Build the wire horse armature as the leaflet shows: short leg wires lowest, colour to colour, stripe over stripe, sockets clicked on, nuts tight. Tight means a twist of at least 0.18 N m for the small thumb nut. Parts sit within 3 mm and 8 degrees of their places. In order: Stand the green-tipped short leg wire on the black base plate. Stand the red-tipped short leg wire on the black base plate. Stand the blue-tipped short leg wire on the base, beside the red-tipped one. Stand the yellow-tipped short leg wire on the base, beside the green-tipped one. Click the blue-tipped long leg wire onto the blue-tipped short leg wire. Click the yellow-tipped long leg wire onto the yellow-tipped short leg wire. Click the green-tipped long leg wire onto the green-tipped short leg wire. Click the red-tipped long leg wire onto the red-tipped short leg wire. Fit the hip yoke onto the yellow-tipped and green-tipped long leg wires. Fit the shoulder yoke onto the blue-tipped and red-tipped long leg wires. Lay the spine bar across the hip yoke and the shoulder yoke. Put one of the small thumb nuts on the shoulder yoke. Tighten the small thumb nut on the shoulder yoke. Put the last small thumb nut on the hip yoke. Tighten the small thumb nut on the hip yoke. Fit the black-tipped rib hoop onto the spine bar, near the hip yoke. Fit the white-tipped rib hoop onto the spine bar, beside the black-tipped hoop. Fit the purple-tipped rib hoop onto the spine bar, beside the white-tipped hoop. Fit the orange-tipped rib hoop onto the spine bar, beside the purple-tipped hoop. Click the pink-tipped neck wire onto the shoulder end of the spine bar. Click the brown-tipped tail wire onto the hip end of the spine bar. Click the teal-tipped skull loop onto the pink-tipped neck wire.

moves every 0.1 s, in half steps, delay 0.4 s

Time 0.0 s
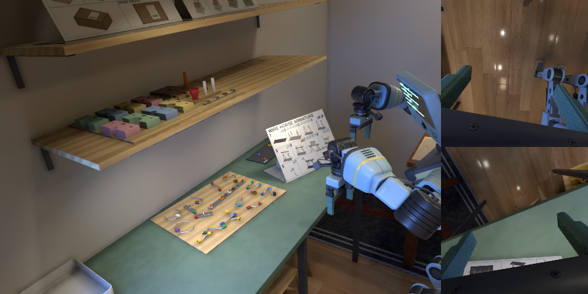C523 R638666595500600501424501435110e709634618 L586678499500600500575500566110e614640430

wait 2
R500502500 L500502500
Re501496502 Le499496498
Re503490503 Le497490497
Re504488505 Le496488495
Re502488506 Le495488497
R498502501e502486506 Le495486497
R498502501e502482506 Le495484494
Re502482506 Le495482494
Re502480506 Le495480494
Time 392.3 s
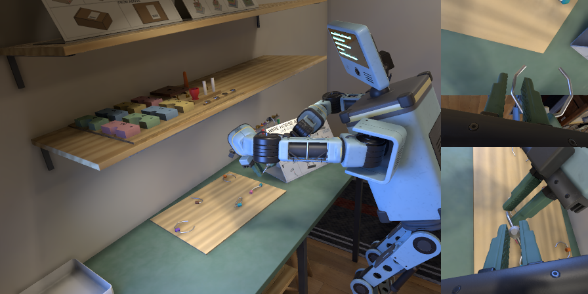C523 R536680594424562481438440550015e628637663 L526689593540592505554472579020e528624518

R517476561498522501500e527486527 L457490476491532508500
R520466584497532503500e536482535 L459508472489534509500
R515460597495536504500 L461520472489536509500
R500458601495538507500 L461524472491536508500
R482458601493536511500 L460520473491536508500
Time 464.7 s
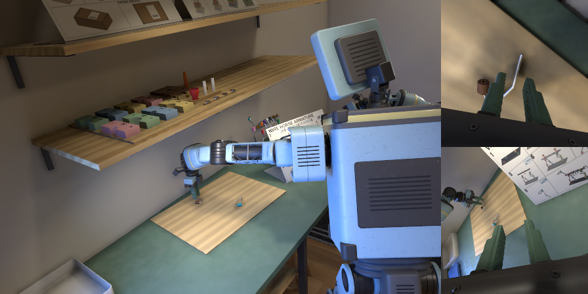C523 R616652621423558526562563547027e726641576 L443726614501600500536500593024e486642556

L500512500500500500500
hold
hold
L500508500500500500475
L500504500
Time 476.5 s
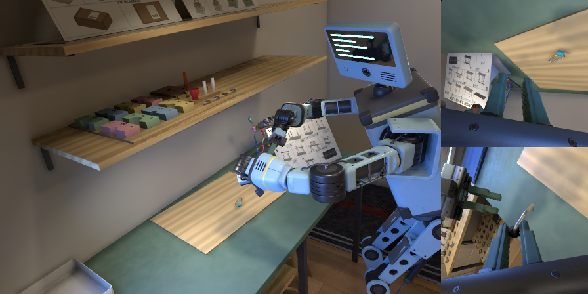C523 R533664574454561436480563575015e605646670 L519676550522572566403521509020e564630462

R453512603514518489500 L457578460469478510500
R456510601515516487500 L461572465471480509500
R456510601515518487500 L466562468475482508500
R455508602515520490500 L474548475481486505500
R455506602515520493500 L482532481488492505500
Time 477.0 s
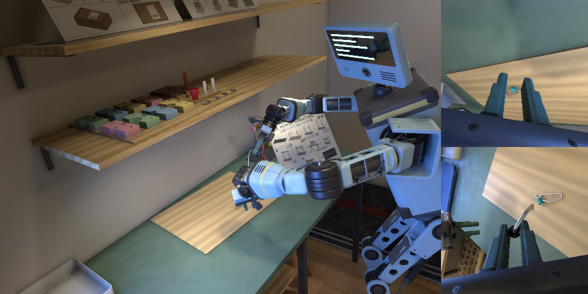C523 R520669605445571456502554584015e610642677 L506700538502590543402511482020e562630466

R460502606515520496500 L488518489493496504500
R465500609513520497500 L496508495
R479500610512522498500
R495496610511520501500
R512494609510520502500
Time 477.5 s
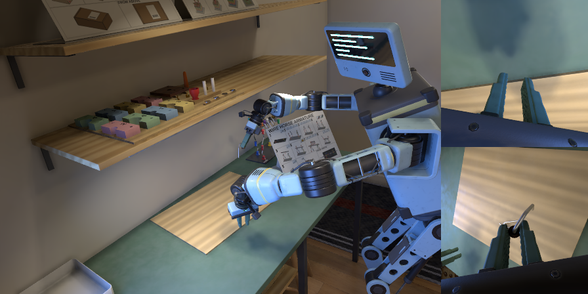C523 R507671632446581476521541589015e608637675 L499713531493596526405501469020e559633472

R529494608505520503500
R547496598501518502500
R563498586499516498500
R575500573495516497500e573494557
R588502562493514495500
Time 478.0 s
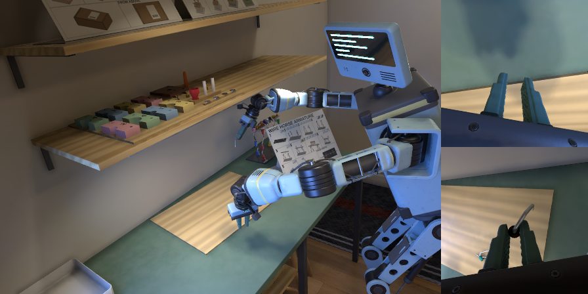C523 R505671662444582494538532587015e611634679 L498714531492597525405501469020e559633473

R594502555492514494500
R597506552492514491500
R596506553494516489500
R592508559497520487500
R590510566503522485500
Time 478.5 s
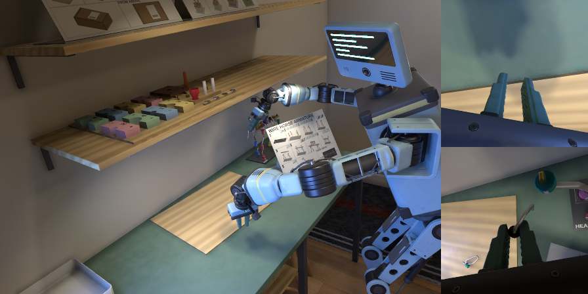C523 R524670683444583500551534579015e629634694 L498713531492596525405500469020e559633473

R585512572510524481500
R582512578512526480500
R576510580512528480500
R573510585513532481500
R565508589513534484500
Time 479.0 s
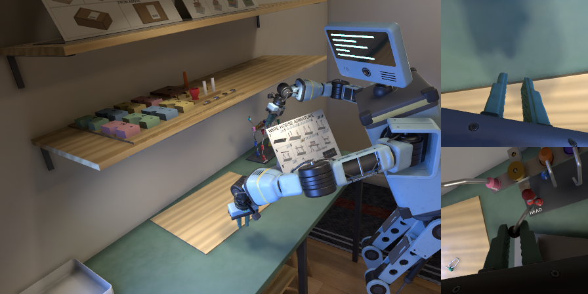C523 R549672699454589508568529568015e650633703 L499713531492596525405501469020e559633473

R555502595513534487500e515490503
R542496598512534490500 Le497492505
R522486599513534494500
R499478599516534497500
R484476594517530499500
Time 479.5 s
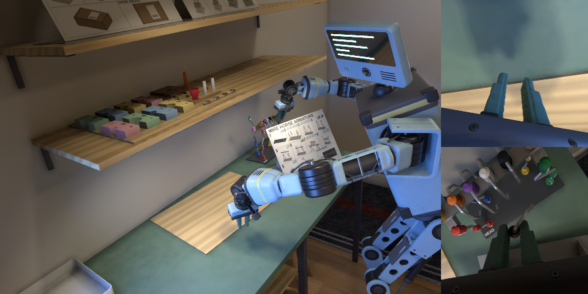C523 R567674720472592527586511550015e659632705 L499713531492596525405501469020e559633473

R477476579516526500500
R480492555511518501500
R487512529506508501500
R495520509503502500500
hold
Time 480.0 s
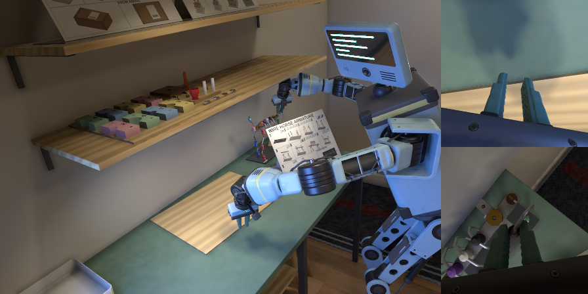C523 R571670748490588546598501520015e653630704 L498713531492597525405500469020e559632473

hold
hold
hold
R498500501
R499500506
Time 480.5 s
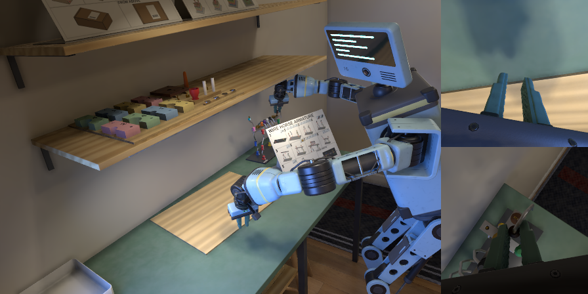C523 R569672754492586550599501514015e646631702 L498713531492597525405500469020e559632473

R499502508
R500502510
R499502511
R499502511500498503500
R500502510
R502502512
